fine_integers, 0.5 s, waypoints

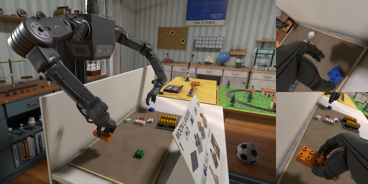R 286 -317 95, -33 10 -94, 31 95 0, 26, tips 13 19 104, 19 58 105, 5 58 105, -8 35 48, -18 34 44. L 364 236 72, 0 0 -100, 41 91 0, 56, tips 12 -5 104, 20 -73 105, 6 -73 105, -9 -33 56, -18 -33 50. Base. Camera 643 -920 481, -30 91 -27, 95 32 3
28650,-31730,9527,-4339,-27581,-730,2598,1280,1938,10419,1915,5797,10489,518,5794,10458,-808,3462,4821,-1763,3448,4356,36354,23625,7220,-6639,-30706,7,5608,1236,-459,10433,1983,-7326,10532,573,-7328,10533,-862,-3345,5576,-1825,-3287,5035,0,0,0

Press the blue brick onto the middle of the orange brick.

34528,-22965,14963,-8417,-27095,-1186,1098,1570,4627,9498,1781,4407,10090,506,4599,10015,-860,3549,4699,-1777,3478,4225,36358,23642,7222,-6638,-30710,30,5627,1226,-471,10434,1975,-7286,10522,588,-7373,10539,-867,-3337,5577,-1803,-3290,5041,23,-2,0
